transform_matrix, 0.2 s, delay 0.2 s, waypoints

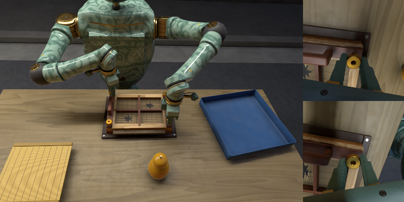R 361 -24 93, 0 1 -100, -92 -40 0, 26. L 527 236 95, 0 0 -100, 99 -11 0, 25. Base. Camera 1026 94 800, -65 7 -76, 5 100 5
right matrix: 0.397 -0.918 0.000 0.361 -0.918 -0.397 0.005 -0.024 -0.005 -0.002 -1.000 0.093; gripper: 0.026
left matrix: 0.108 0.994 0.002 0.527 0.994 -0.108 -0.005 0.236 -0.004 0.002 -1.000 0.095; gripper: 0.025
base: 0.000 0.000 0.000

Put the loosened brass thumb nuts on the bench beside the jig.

right matrix: 0.125 -0.992 0.002 0.360 -0.992 -0.125 0.005 -0.034 -0.005 -0.002 -1.000 0.107; gripper: 0.012
left matrix: 0.343 0.939 -0.001 0.528 0.939 -0.343 -0.005 0.245 -0.005 0.001 -1.000 0.107; gripper: 0.012
base: 0.000 0.000 0.001
